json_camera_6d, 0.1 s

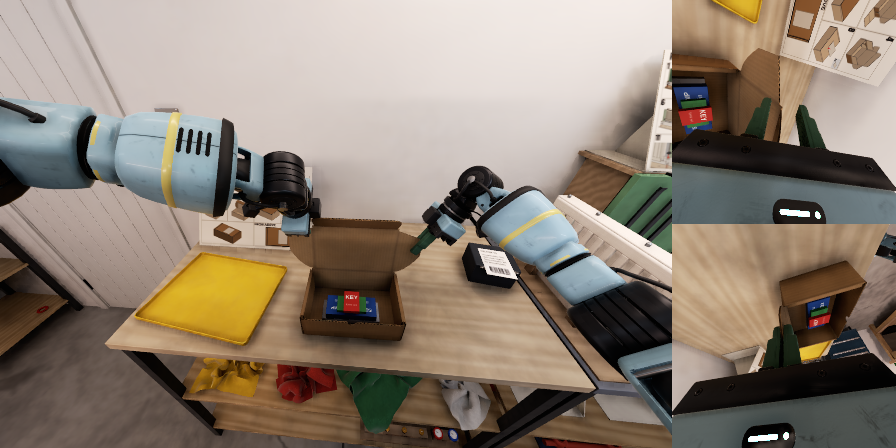R 209 65 589, -51 72 47, -7 51 -86, 2. L -71 -5 548, 5 29 96, 5 -96 29, 36. Base. Head 5 35. Camera 1404, 0 -82 -57
{"right": {"position": [0.209, 0.065, 0.589], "rotation": [0.855, 0.474, 0.209, -0.075, 0.512, -0.856], "gripper": 0.002}, "left": {"position": [-0.071, -0.005, 0.548], "rotation": [-0.998, -0.028, 0.064, 0.045, -0.957, 0.286], "gripper": 0.036}, "base": [0.000, 0.000, 0.000], "head": [0.087, 0.611]}

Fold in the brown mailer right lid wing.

{"right": {"position": [0.208, 0.065, 0.589], "rotation": [0.855, 0.475, 0.210, -0.072, 0.509, -0.858], "gripper": 0.000}, "left": {"position": [-0.101, -0.003, 0.557], "rotation": [-0.987, 0.056, 0.150, 0.019, -0.887, 0.462], "gripper": 0.036}, "base": [0.000, 0.000, 0.000], "head": [0.087, 0.611]}
